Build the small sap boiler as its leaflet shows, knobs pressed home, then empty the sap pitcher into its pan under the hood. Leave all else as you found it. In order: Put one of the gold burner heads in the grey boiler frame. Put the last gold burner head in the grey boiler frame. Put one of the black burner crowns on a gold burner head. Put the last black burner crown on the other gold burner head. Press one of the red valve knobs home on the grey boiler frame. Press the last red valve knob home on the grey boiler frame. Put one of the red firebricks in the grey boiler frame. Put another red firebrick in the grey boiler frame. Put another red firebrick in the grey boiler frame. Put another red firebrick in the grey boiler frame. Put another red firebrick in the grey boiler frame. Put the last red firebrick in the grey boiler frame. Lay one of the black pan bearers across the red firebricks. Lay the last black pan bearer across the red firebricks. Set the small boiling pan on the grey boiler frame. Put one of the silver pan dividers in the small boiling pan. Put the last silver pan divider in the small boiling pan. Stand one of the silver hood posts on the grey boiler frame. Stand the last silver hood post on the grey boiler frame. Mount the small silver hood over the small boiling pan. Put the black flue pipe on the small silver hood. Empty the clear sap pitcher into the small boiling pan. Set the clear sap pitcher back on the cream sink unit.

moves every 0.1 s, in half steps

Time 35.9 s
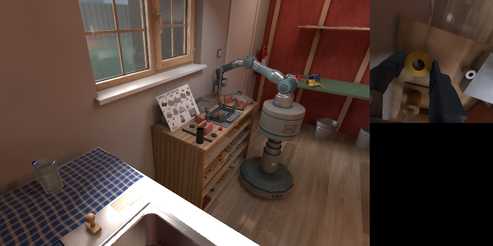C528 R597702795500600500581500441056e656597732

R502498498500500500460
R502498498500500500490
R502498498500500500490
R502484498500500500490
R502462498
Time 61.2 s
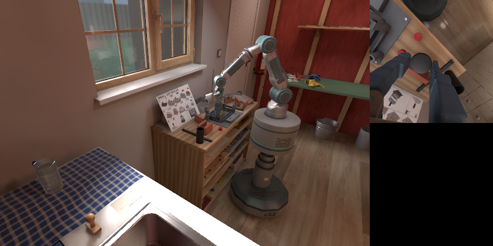C528 R564667589498600491483491402047e637542603

R527494625502512500500
R527498625502512500500
R527498625504512501500
R527500625504512499500
R527500625502512498500
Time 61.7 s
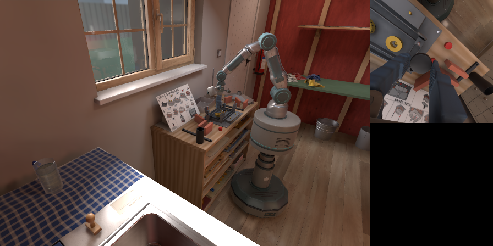C528 R571667622497600492472491404047e643539616

R526500623502512498500
R522512606502512500500
R519528583504510501500
R513546554
R508558531
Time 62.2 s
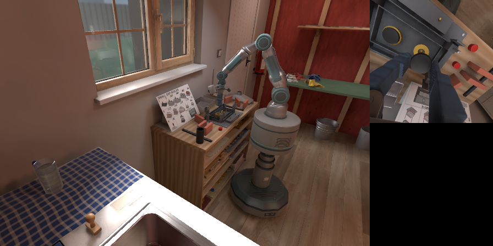C528 R576674645497600492464492407047e641541626

R504566513
R502566502
R502558498
R502546498
R502530498
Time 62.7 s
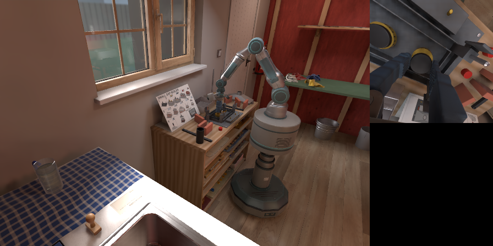C528 R576690646497600493464493407047e631548631

R502516498
hold
R502498498
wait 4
R503496496
hold
